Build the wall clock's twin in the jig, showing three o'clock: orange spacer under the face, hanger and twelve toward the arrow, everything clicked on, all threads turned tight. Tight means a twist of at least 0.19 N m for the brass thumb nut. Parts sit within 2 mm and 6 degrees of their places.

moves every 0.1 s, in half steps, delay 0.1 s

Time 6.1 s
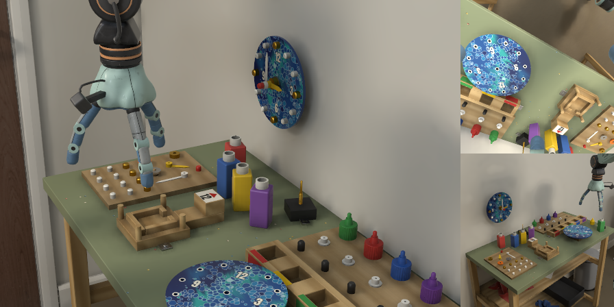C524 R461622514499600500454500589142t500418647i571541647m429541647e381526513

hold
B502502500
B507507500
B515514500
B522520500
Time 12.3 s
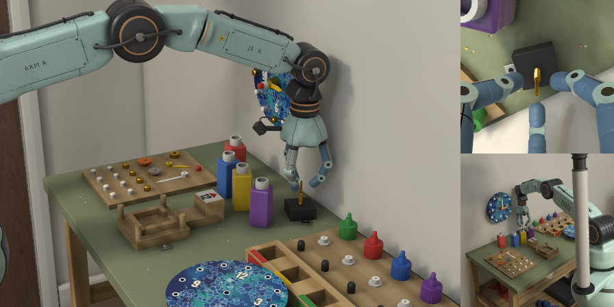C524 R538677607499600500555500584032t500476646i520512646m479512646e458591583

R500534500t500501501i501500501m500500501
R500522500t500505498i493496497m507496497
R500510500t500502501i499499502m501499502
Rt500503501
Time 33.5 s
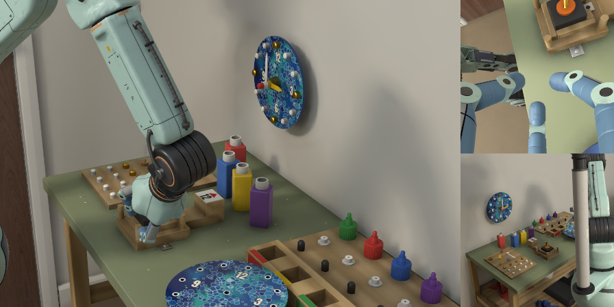C524 R463666547467572562583553483029t500477647i519511647m480512647e438553534

R498508453521564525500
R498508453523564524500
R498508453523562521500
R498510453525564520500
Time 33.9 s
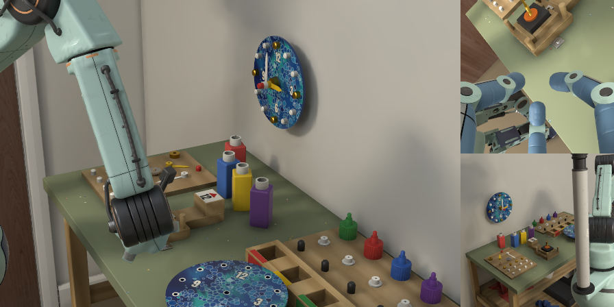C524 R464667536494554584552573456029t500477647i519511647m480512647e436560517

R498510453526564517500
R498510453528564516500
R497512451528564514500
R499514450531562510500
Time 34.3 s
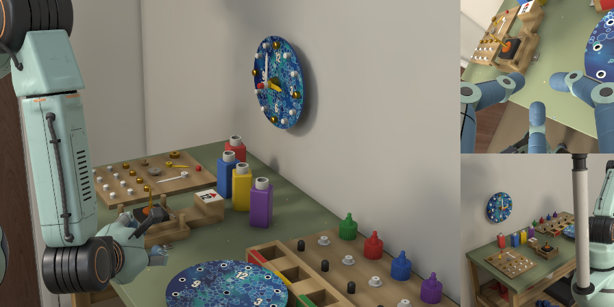C524 R464669527525540588523586455029t500477647i519511647m480512647e431566503

R500516447532564507500
R502518446531564506500
R502520443531562503500
R505526444531556501500
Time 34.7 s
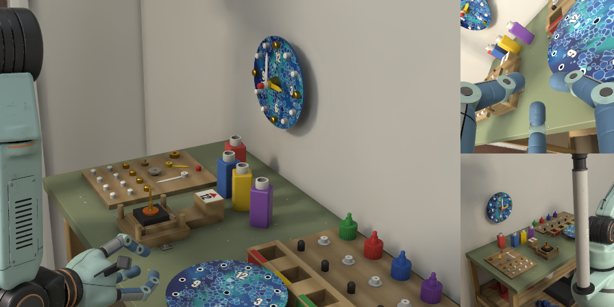C524 R465672513567522571496597475029t500477647i519511647m480512647e424574490

R508530449525548500500
R508530466513530499500
R508528482504512500500
R505518493
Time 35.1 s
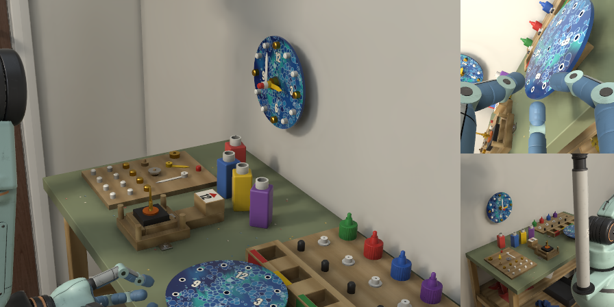C524 R467677502587511548491599495029t500477647i519511647m480512647e421585482

hold
hold
hold
R501510502
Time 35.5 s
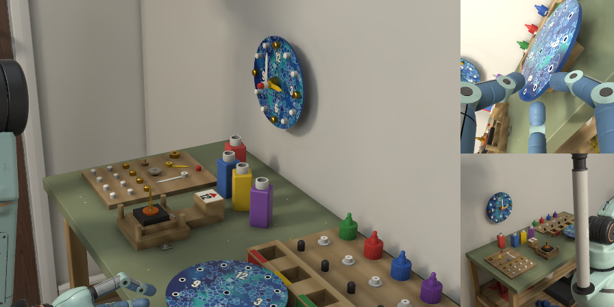C524 R468680501588510547491599495029t500477647i519511647m480512647e421587481

R504520502
R510530506
R519532510
R530524517
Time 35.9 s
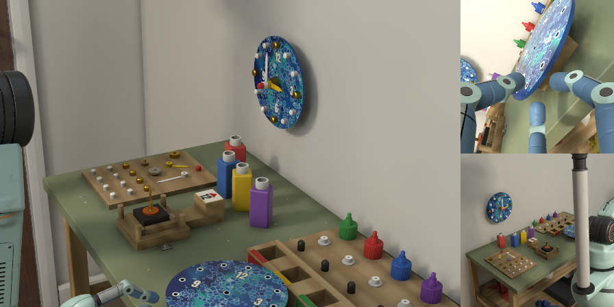C524 R469685502588510547491599495029t500477647i519511647m480512647e423591481

R540512521
R543506524
R541502523
R532500516
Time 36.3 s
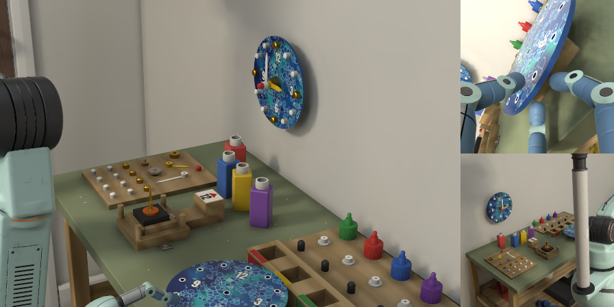C524 R478687506588511547491599495029t500477647i519511647m480512647e430594485

R520500511
R510500506
hold
hold
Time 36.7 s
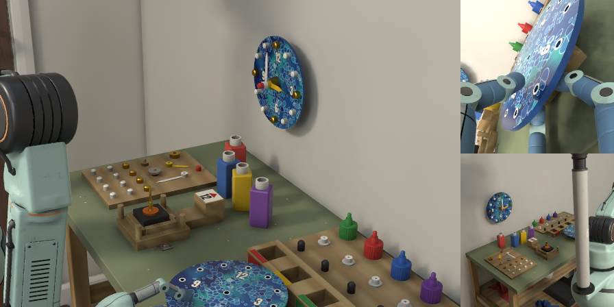C524 R482687508588511547490599495029t500477647i519511647m480512647e434594489

R500500500t500506500i496497500m505497500
hold
Rt500506500i495497500m505497500
Rt500506500i495497500m505497500
Rt500506500i495497500m505497500
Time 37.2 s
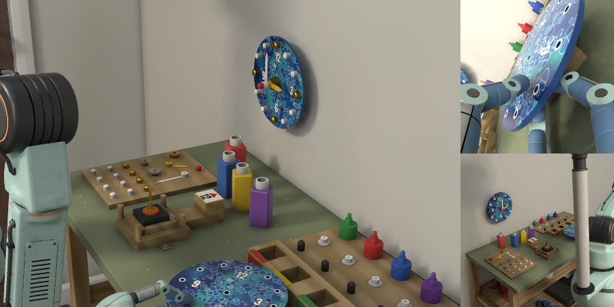C524 R482687508588511547490599495019t500483647i516509647m485509647e434594489

Rt500506499i495497499m505497499
Rt500501499i495497500m505497500
R500500500i495497500m505497500
Ri495497500m505497500
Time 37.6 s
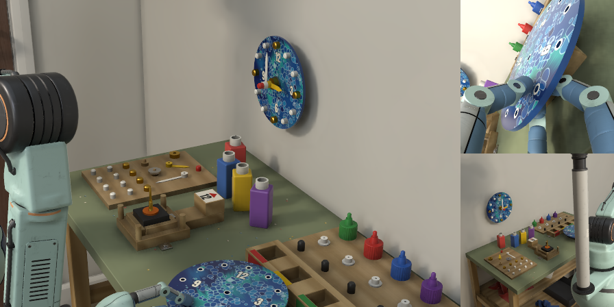C524 R482687508588511547491599495009t500486648i511506647m490506647e434594489

Ri494496499m505496499
Rt500517491i482489486m519488486
Rt500531480i467480467m533480467
Rt500539469i460476449m541476448
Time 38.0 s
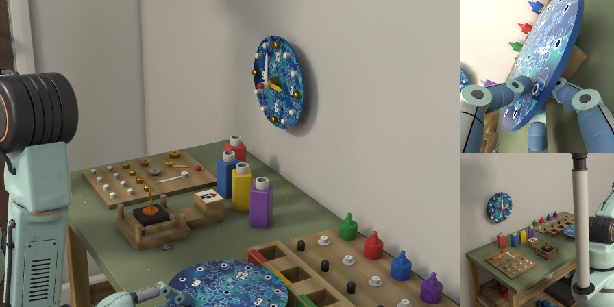C524 R482687508588511547490599495004t500486647i507504648m493504648e434594489

R500496500502500496500i461477451m539476450
R500492500505500493500
R500488500506500490500m539476451
R499484498505500488500
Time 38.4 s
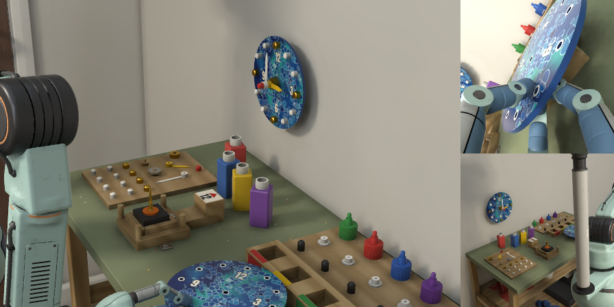C524 R482686508588509547492600496000t500489646i505504645m496504646e434595489

R500478500505500488500
R500474500504500491500
R499472503503500494500
R498468504
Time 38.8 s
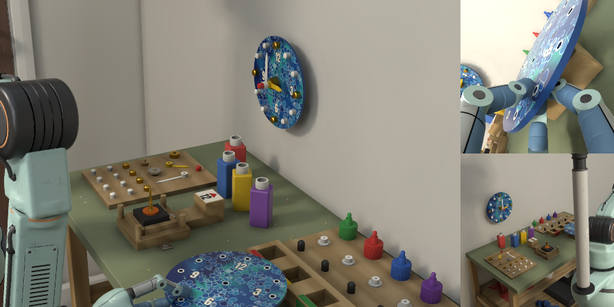C524 R482682508588500547500600500000t500489646i505504645m496504646e434596488

R492460518502492499500
R485450534502484499500
R472448557500474500500
R464452575500468500500
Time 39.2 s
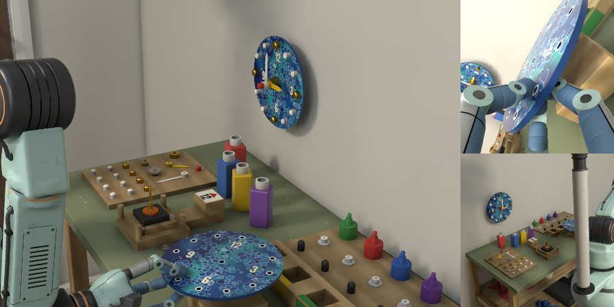C524 R480673512586498552502600501000t500489646i505504645m496504646e433588490

R462462583502464499500
R463474585501460497500
R464482582501460497500
R462486583502460499500
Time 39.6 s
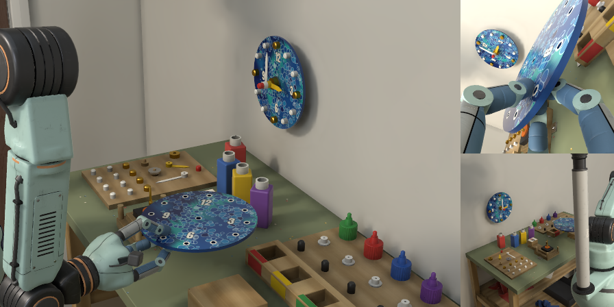C524 R473665528573498569501600501000t500489646i505504645m496504646e434580496

R461492589500460500500
R462496591500460500500
R460500592502464499500
R459508590502468499500
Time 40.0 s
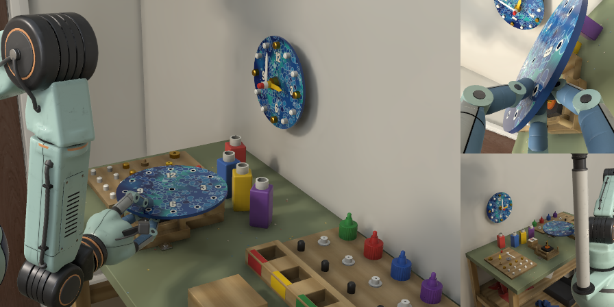C524 R463662550547498588501600501000t500489646i505504645m496504646e440577504

R465516580500478500500
R474522560500488500500
R483528535
R493528513
